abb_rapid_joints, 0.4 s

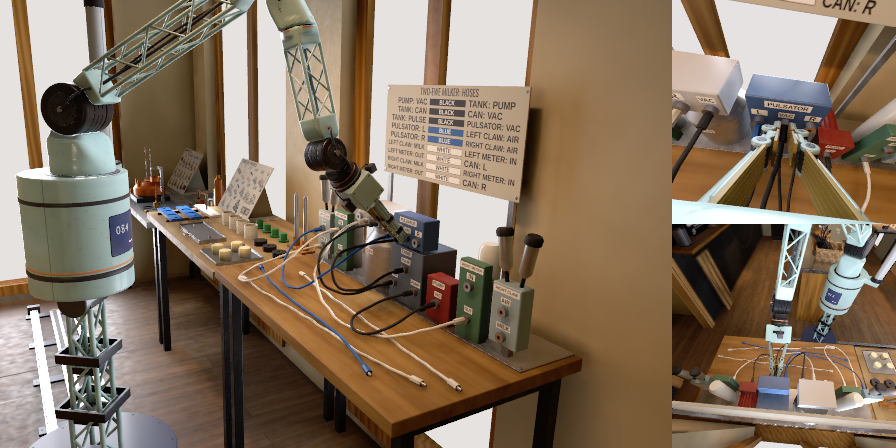R joints 3 53 113 -51 -36 14, 926 103 230, 57 42 -70, 60 -80 1, 14. Torso joints 335. Base. Camera 946 -1481 639, -12 96 -24, 99 13 2
MoveAbsJ [3.3,53.5,112.9,-51.0,-36.0,14.1], vmax, fine, tool0;
g_MoveTo 13.6;
Set_torso [335.3];
Set_base [0.0,0.0,0.0];

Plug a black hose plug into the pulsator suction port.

MoveAbsJ [3.4,53.4,112.7,-52.4,-35.5,15.4], vmax, fine, tool0;
g_MoveTo 27.9;
